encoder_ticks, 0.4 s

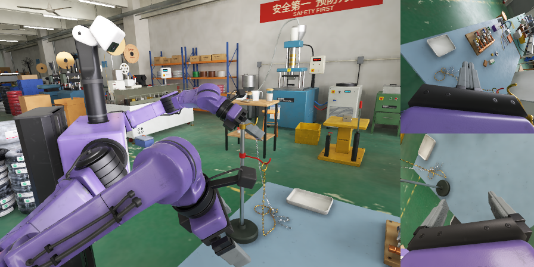R joints 113 132 99 126 75 106 -26, 309 -498 194, 55 21 -81, -8 -95 -31, 94. L joints 108 3 95 85 44 73 69, 548 -192 279, 66 -48 -58, -23 -86 45, 1. Torso joints 641. Camera 153 -847 494, 28 92 -26, 95 -30 -4
3336,3547,3171,3482,2903,3250,1757,94,3274,2085,3133,3014,2551,2880,2834,1,641

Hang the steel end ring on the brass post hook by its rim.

3336,3547,3171,3483,2902,3250,1757,94,3330,2123,3212,3034,2608,2954,2872,0,641
